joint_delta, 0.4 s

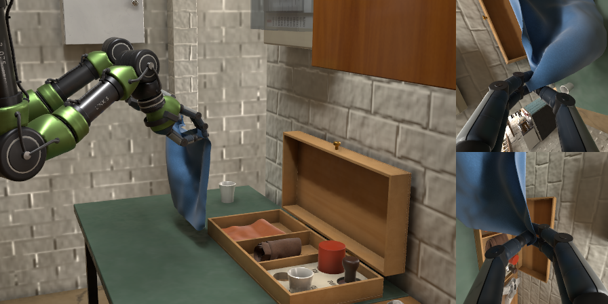R joints -29 -3 122 -5 -98 12, 536 -16 305, 85 23 -47, 46 12 88, 0, tips 0 -5 145, 12 2 148, -12 0 147. L joints 3 -6 128 -1 -102 -38, 537 197 309, 77 -33 -55, -37 46 -81, 0, tips 0 -1 144, 12 -4 148, -12 -3 146. Torso joints 772. Base. Camera 93 -1365 586, 35 91 -23, 93 -36 0

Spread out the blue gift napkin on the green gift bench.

R504500495501505496500t500524486i500480487m500481489 L490509495439545309500t500480487i500522488m500518490 B500500500
